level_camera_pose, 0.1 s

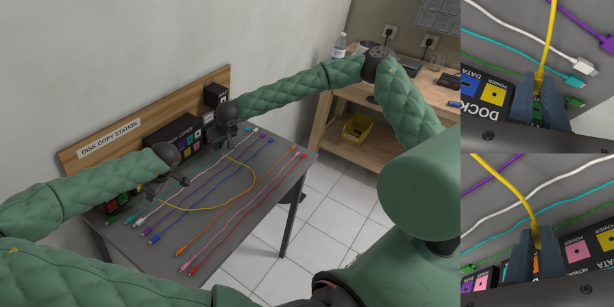R -28 801 968, -18 94 29, -83 1 -55, 10. L -239 801 705, -32 94 12, -36 0 -93, 10. Camera 875, 2 65 76, 100 -3 0
R493700492482594529417501445010 L440700426468594512464500407010

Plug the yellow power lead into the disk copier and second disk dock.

R484702487477594525426500433000 L439702431471594517450500413000
